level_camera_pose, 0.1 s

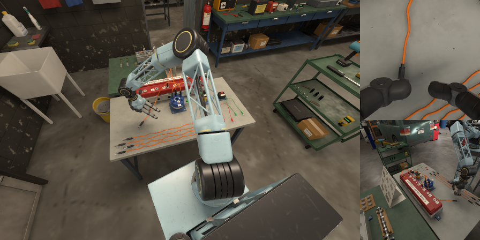R -282 834 684, 14 98 11, 95 -10 -31, 21, tips 0 -24 158, 30 122 159, 0 21 160, -30 124 157. Base. Camera 974, 0 81 59, 100 0 0
R430709421514598511595490469021t500500500i500500500m500500500r500500500 B500500500

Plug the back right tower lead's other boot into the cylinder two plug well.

R422719418509599494592489462022i500504496
